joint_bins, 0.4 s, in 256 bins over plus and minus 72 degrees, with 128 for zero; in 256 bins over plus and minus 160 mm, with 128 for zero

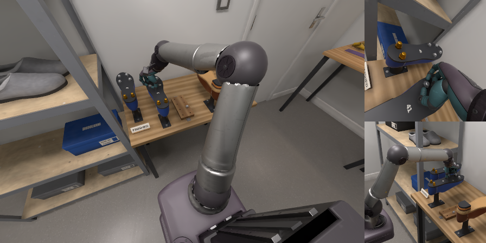R joints 34 29 43 85 2 43 -39, 610 44 166, -1 -2 -100, 79 61 -2, 12, tips 18 28 106, 18 65 107, 7 44 64, -10 41 56, -22 42 51. Torso joints 508. Base. Camera 10 123 626, 56 -25 -79, -40 -91 0

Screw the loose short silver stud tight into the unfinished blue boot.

129 133 131 122 128 137 115 16 128 128 128 130 121 128 128 128 137 128 127 136 128 126 134 128 128 128 128
